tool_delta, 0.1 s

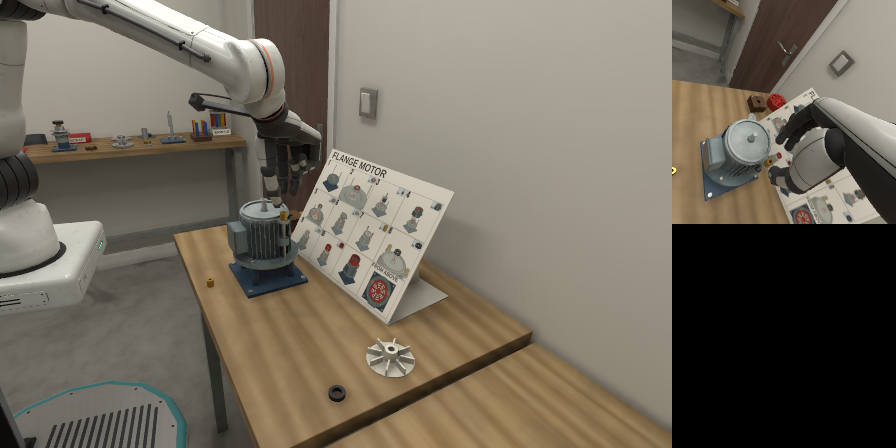R -105 276 779, 3 100 8, 25 -8 96, 42, tips 21 34 177, 34 97 178, 9 96 178, -14 57 94, -30 56 84. Base. Camera 512, 1 41 91, 100 -3 0

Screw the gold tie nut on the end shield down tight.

R501499502499501491487t500509500i500494500m500496500r500501499l500500500 B500500500
